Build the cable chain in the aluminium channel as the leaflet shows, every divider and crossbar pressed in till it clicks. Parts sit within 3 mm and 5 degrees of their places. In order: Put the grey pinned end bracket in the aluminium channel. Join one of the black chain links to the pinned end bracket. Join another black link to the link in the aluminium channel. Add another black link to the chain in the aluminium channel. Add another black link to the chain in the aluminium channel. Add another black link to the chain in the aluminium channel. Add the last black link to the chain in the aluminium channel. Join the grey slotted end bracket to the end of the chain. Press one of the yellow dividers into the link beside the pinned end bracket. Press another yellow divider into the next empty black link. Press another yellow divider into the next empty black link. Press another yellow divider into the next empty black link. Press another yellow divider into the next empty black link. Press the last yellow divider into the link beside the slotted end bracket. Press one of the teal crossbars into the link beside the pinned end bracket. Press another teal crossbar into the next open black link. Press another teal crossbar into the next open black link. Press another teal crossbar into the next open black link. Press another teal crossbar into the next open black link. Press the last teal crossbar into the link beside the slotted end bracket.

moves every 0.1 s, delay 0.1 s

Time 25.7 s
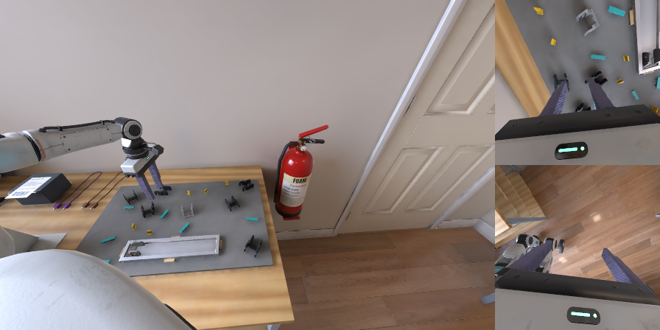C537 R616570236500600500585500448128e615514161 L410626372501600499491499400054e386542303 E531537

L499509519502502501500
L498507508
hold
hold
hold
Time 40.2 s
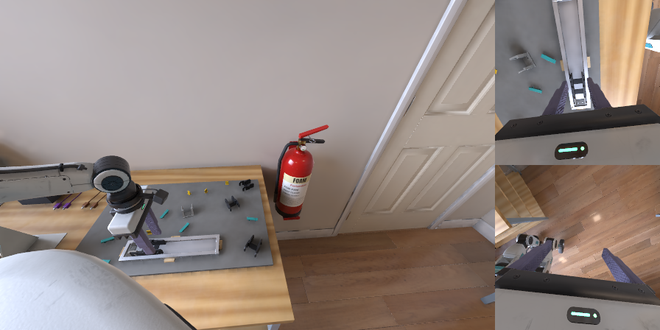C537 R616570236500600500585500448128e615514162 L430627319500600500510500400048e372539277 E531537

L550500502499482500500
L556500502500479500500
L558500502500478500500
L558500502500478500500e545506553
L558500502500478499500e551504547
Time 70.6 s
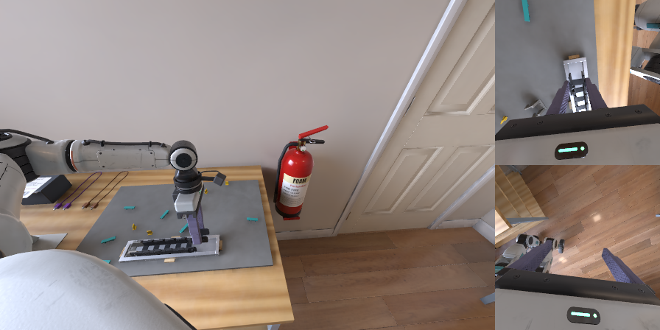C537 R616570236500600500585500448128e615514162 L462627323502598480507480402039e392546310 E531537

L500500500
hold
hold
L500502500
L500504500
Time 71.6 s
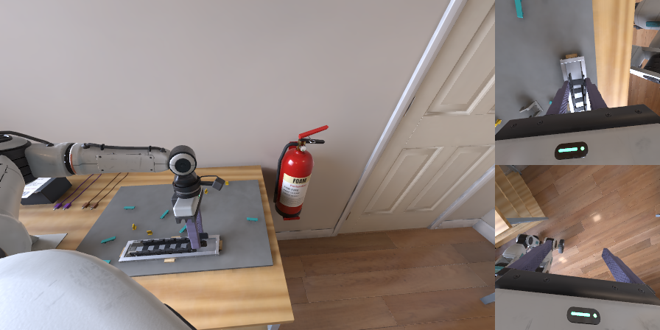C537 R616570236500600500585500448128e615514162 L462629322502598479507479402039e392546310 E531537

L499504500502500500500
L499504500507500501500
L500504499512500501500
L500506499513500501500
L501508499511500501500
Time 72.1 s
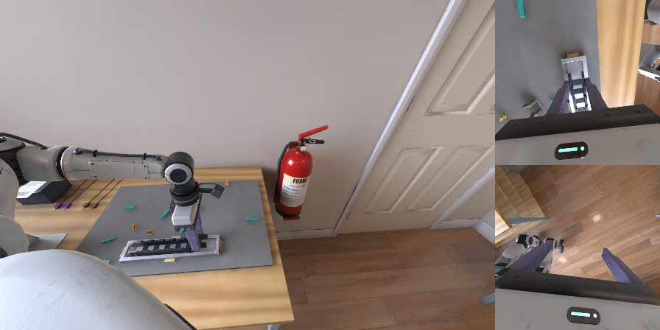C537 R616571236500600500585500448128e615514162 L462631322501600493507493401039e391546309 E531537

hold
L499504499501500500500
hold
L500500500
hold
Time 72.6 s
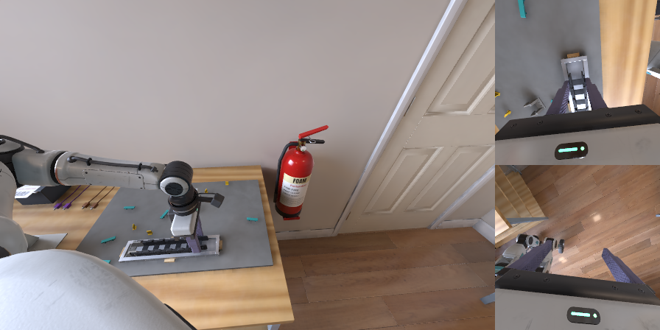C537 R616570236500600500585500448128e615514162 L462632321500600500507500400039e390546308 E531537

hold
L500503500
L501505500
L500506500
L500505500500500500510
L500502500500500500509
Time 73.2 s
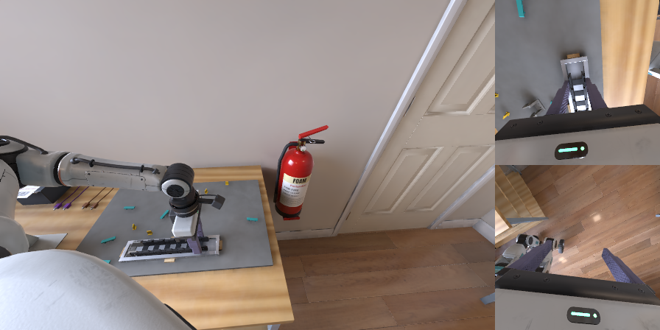C537 R616570236500600500585500448128e615514161 L462634321500600500507500400039e390547308 E531537

hold
hold
L500499500
L500490500
L500482501
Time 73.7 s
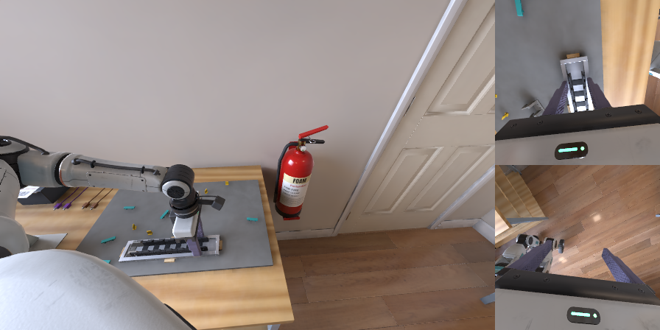C537 R616570236500600500585500448128e615514161 L462635321500600500507500400048e391547308 E531537

L498480503500504500500
L496483507500509500506
L493491514500516500500
L489498520500522500500
L486500525500528500500
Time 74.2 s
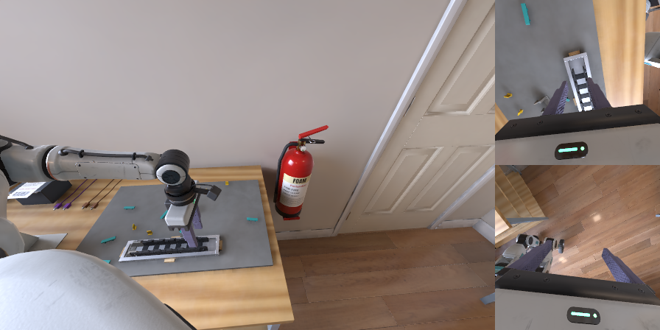C537 R616570236500600500585500448128e615514162 L460626325500600500494500400048e388545306 E531537

L485500528500533500500
L484500530500535500500
L483500530500535500500
L483500530501534500500
L484500529501534500500
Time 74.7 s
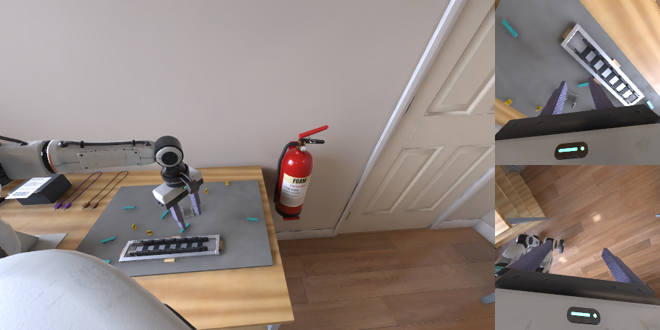C537 R616570236500600500585500448128e615514161 L452626338500600499443500418054e387544305 E531537

L486501526501531500500
L488502522501526500500
L491505516501519501500
L494508509501512501500
L497506504
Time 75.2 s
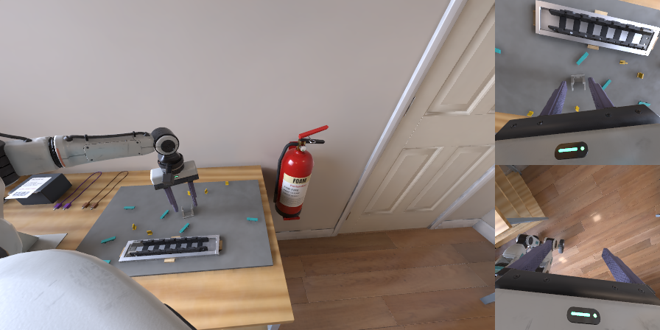C537 R616570236500600500585500448128e615514161 L444627353500600500407500464054e388544306 E531537

L499502501500501500500
hold
hold
L501506501
L501512501
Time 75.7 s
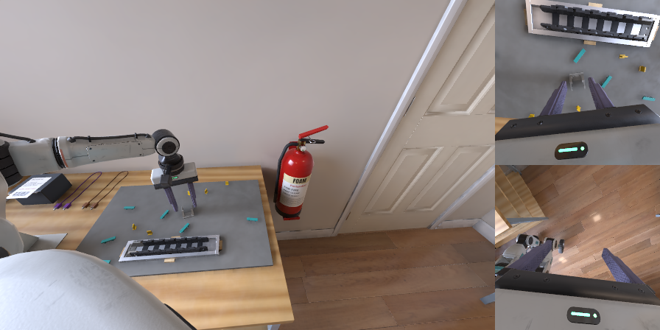C537 R616570236500600500585500448128e615514161 L443629354500600500405500468054e388545306 E531537

L500513500
L500511500
L500509500
L500507500
L500504500
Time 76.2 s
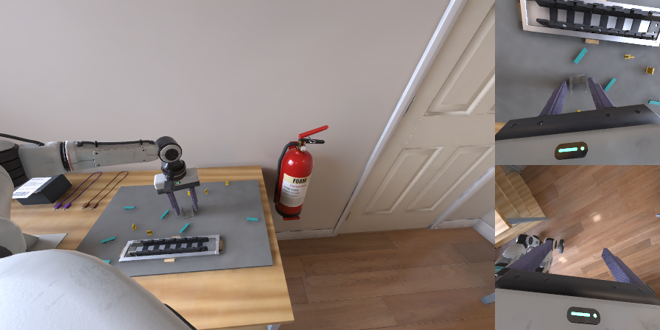C537 R616570236500600500585500448128e615514161 L444635354500600500405500468054e389546307 E531537

L500502500500500500460
L500501500500500500460
L500500500500501500460
L500500500500500500460
L500500500500500500490
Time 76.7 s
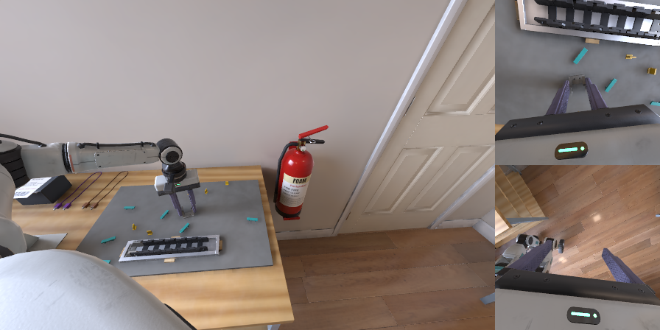C537 R616570236500600500585500448128e615514161 L444636354500600500405500468039e389546307 E531537

L500500500500500500490
L500498500500500500490
L500491500
L500483500
L502478497500496500500
L505477493499491501500
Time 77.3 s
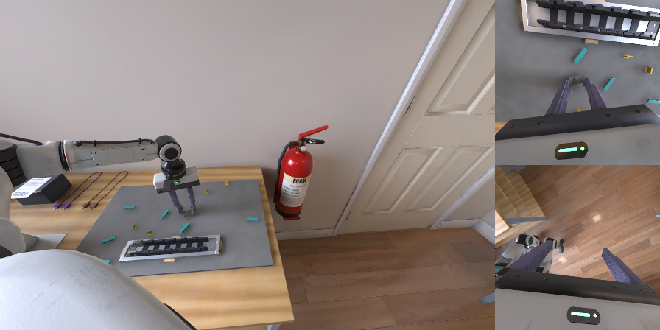C537 R616570236500600500585500448128e615514161 L444632354500600500405500468040e389545307 E531537

L510482488499484502500
L516489481498478503500
L520495476497472504500
L522499474496467504500
L523500472495465504500
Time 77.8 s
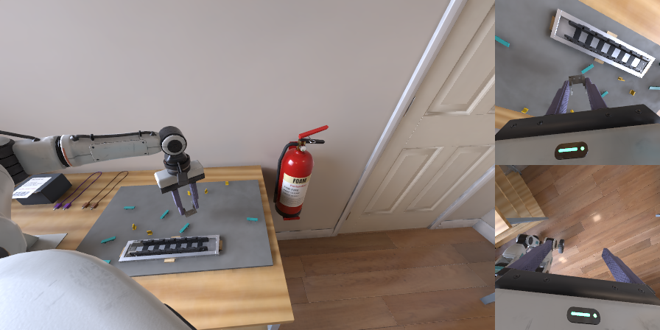C537 R616570236500600500585500448128e615514162 L450624346496600497422495438040e390545308 E531537

L524500471495465503500
L524500471495466502500e512502510
L524501471494466502500e509501508
L523502475494469501500
L519504478495474500500
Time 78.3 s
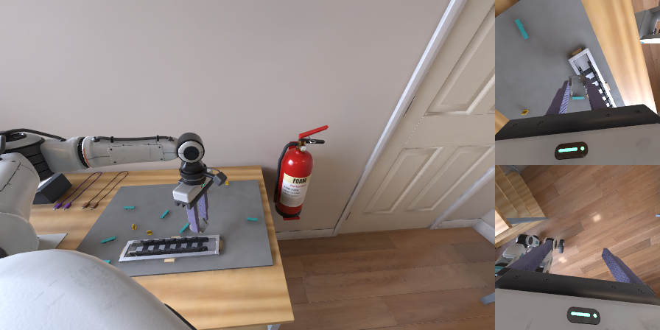C537 R616570236500600500585500448128e615514161 L462624332496599487470486406040e397547314 E531537

L514507484497481500500
L508508491498488500500
L504506496
hold
hold
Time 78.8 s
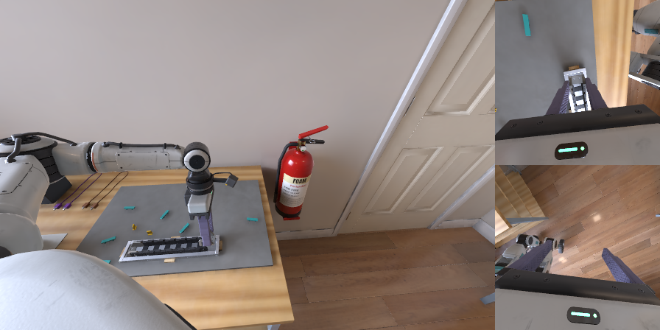C537 R616571236500600500585500448128e615514161 L470628323501598479507479403040e398549315 E531537

hold
L499502501
L499504500
L500503498
L500501497
L499502498
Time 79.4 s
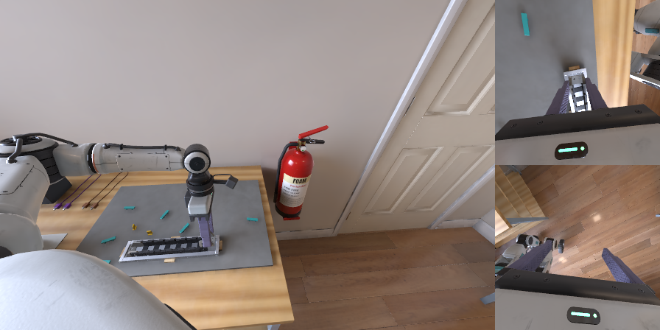C537 R616571236500600500585500448128e615514161 L470629323501598479507479402040e398550315 E531537

L499504499
L499504500
L499504500502499500500
L500504500507499500500
L500504500512500501500
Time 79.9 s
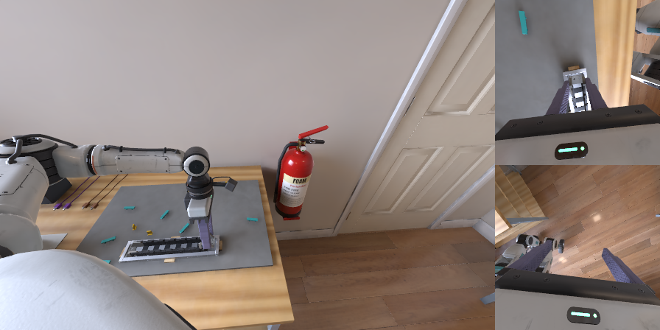C537 R616571236500600500585500448128e615514161 L470630322501598480508480402040e398550315 E531537

L500505500513500501500
L500505500511500501500
L500503499506500500500
hold
hold
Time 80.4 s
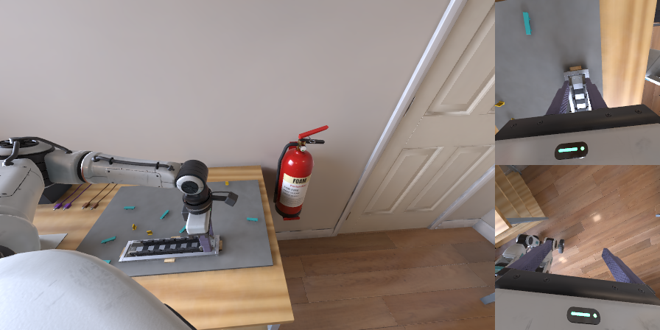C537 R616571236500600500585500448128e615514161 L470633322500600500508500400040e396550313 E531537

hold
L500502500
L500505500
L501506500
L501505500
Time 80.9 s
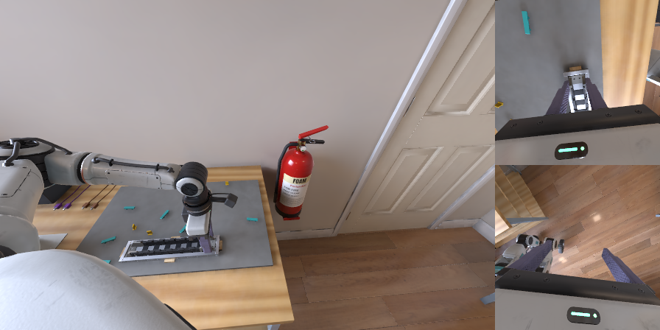C537 R616571236500600500585500448128e615514161 L470634322500600500508500400040e396550313 E531537

hold
hold
L500501501500500500510
L500501501500500500509
hold
hold
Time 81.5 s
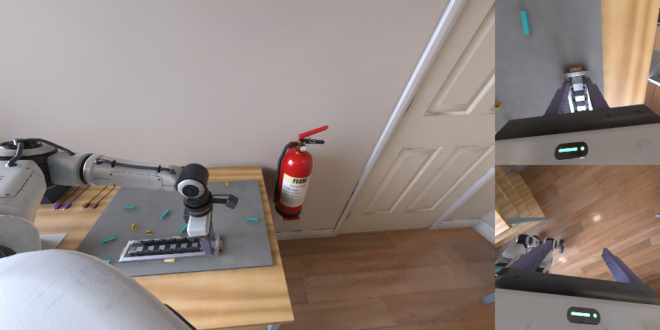C537 R616571236500600500585500448128e615514162 L470635322500600500508500400050e397551314 E531537

L500498499
L500490499
L499482500
L496480501500496500500
L490483502500491500478
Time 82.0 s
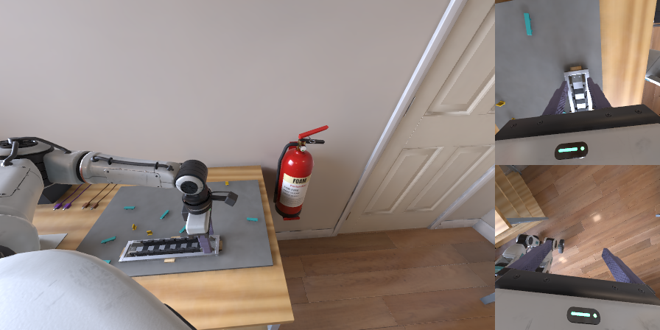C537 R616571236500600500585500448128e615514161 L470631322500600500508500400049e396550313 E531537

L481491504500484500500
L473497506500476501500
L467500507500470500500
L462500508500466500500
L460500508500465500500
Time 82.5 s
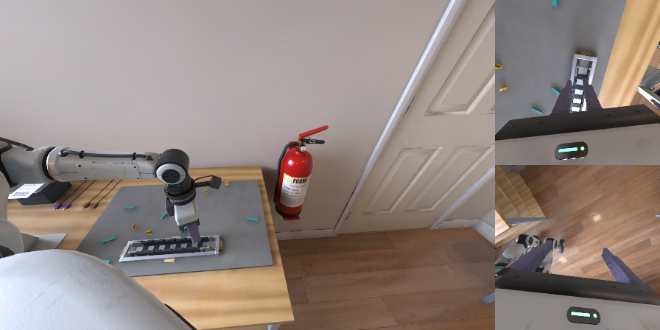C537 R616571236500600500585500448128e615514161 L460626324500600500537500407027e387545304 E531537

L460500508500464500500
L460500508500464500500
L460500509500465501500e485492474
L460500508499465501500
L461500508500465500500
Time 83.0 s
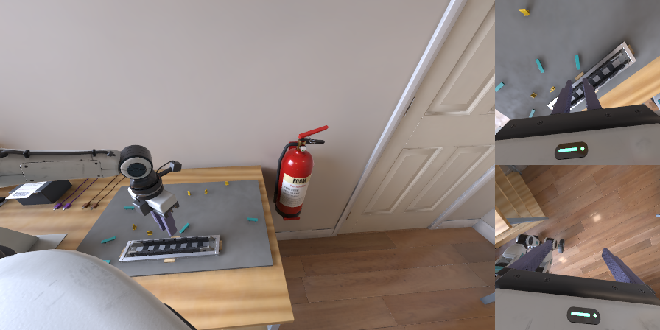C537 R616571236500600500585500448128e615514161 L438626328500600500588500452027e376538288 E531537

L464501507500468500500
L469501506500473500500
L479505505500481500500
L487508503500489501500
L494506501500495501500
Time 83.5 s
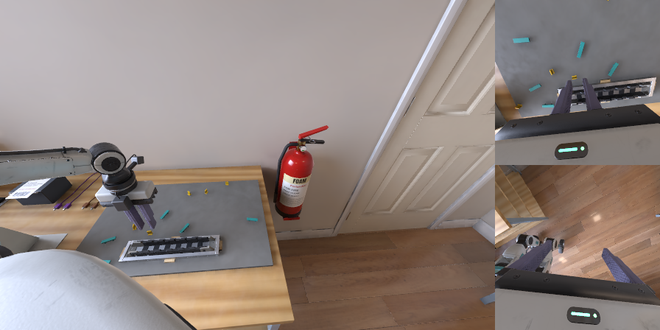C537 R616571236500600500585500448128e615514161 L419627332501600500600499509027e372534279 E531537

hold
hold
hold
L500507501
L500514501
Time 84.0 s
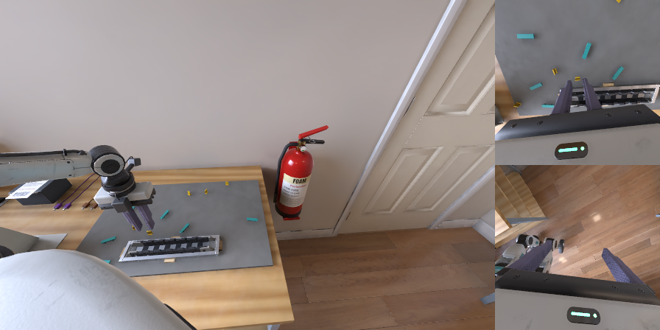C537 R616571236500600500585500448128e615514161 L417629333500600500599500516027e372534279 E531537

L500514500
L500511500
L500508500
L500507500
L500505500
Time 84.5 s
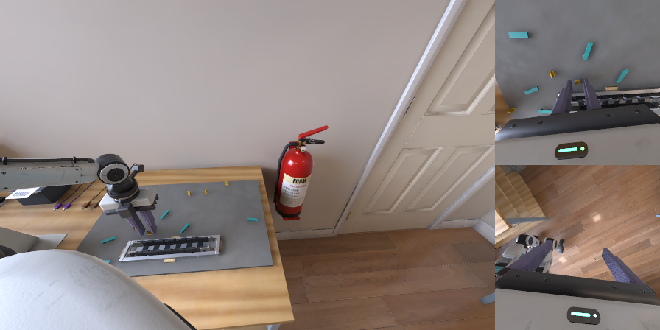C537 R616571236500600500585500448128e615514161 L417636333500600500599500516027e373535281 E531537

hold
hold
L500500500500500500474
hold
hold
hold
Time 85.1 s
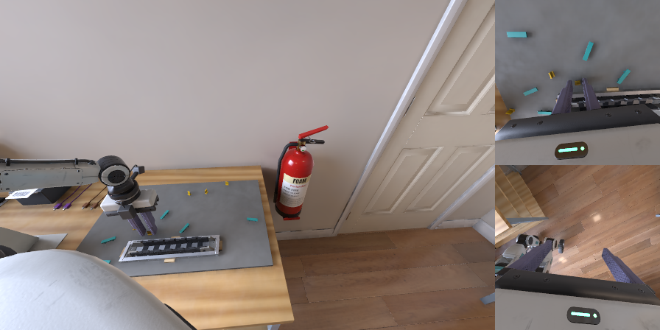C537 R616571236500600500585500448128e615514161 L417637333500600500599500516014e374535282 E531537

L500499500
L500492500
L501483499
L501478493500501500500e496499487
L503477486500503500500
